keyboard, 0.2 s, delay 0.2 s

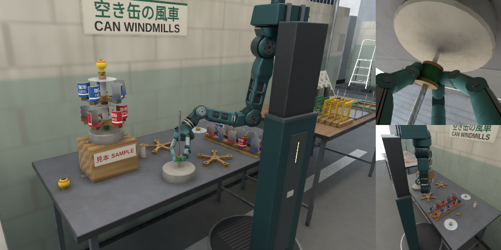R -11 548 1154, -4 75 -66, 100 -2 -9, 16, tips 0 -33 158, 7 4 152, -6 3 151. Base. Camera 643, 1 32 95, 100 -2 0

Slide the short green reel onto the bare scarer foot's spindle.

> a1 f6 x15 middle 1 -1 -1
